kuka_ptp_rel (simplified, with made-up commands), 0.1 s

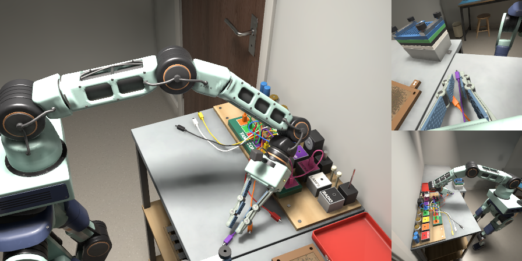R joints 6 74 -12 54 -25 93 -39, 476 -253 41, -69 -44 -57, -54 84 1, 17. Torso joints 398. Base. Camera 159 -909 1009, 22 71 -67, 95 -30 0

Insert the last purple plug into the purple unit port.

PTP_REL {A1 0.27, A2 -0.04, A3 -0.08, A4 1.20, A5 -0.11, A6 -1.24, A7 0.26}
